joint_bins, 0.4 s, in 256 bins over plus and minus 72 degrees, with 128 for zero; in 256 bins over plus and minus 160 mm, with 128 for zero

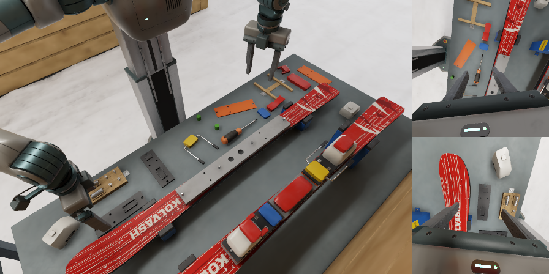R joints 91 80 -114 115 80 -69 -48, 448 -492 159, 0 0 -100, -100 7 0, 128. L joints 108 39 -118 136 88 -69 24, 427 173 268, 0 0 -100, 93 36 0, 72. Torso joints 891. Base. Camera 833 -361 801, -48 33 -81, 62 78 -4

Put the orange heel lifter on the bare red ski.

126 128 128 128 127 129 128 255 106 122 115 133 91 130 116 143 128 128 128 128
